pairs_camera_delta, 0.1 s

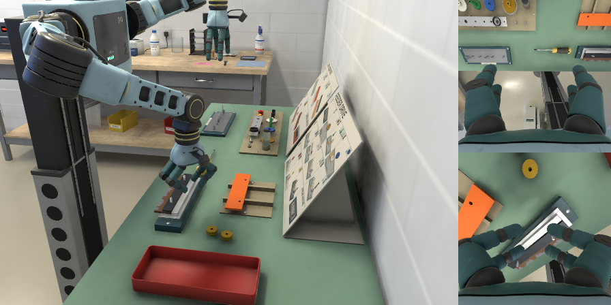R -100 94 978, 0 91 41, -83 23 -51, 31, tips 19 -23 109, 19 24 110, -19 23 109, -19 -23 109. L -34 -325 1252, 0 91 41, -18 41 -90, 112, tips 19 66 131, 19 -66 131, -19 -66 131, -19 66 131. Base. Camera 577, 0 -91 -41

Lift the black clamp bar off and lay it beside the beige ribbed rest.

R: position x=-28 y=-17 z=+45 rotation rx=+0.2 ry=+30.1 rz=+14.1 grip=-1 thumb thumb_x=+0 thumb_y=+0 thumb_z=+0 index index_x=+0 index_y=+0 index_z=+0 middle middle_x=+0 middle_y=+0 middle_z=+0 ring ring_x=+0 ring_y=+0 ring_z=+0 | L: position x=+0 y=+0 z=+0 rotation rx=-0.1 ry=+0.0 rz=+0.0 | base forward=+0 left=+0 turn_left=+0.0
